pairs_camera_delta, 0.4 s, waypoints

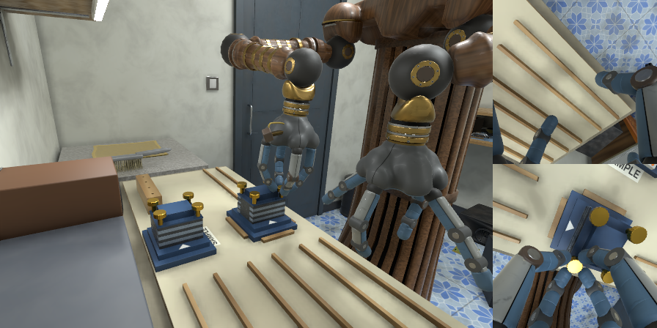R 91 53 702, -12 94 33, -14 -34 93, 22, tips 0 -21 179, 21 0 180, 1 21 179, -21 0 179. L 250 135 500, -2 95 31, 87 -13 47, 88, tips 0 54 179, 146 0 158, 0 -54 179, -146 0 157. Camera 391, 2 -95 -31

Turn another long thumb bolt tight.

R: position x=+0 y=+1 z=+0 rotation rx=-3.9 ry=+32.1 rz=+11.3 grip=-17 thumb thumb_x=+0 thumb_y=+9 thumb_z=-5 index index_x=-15 index_y=+0 index_z=-8 middle middle_x=-1 middle_y=-12 middle_z=-8 ring ring_x=+13 ring_y=+0 ring_z=-8 | L: position x=+0 y=+0 z=+0 grip=-1 thumb thumb_x=+0 thumb_y=+1 thumb_z=+0 index index_x=+1 index_y=+0 index_z=+0 middle middle_x=+0 middle_y=+0 middle_z=+0 ring ring_x=+0 ring_y=+0 ring_z=+1
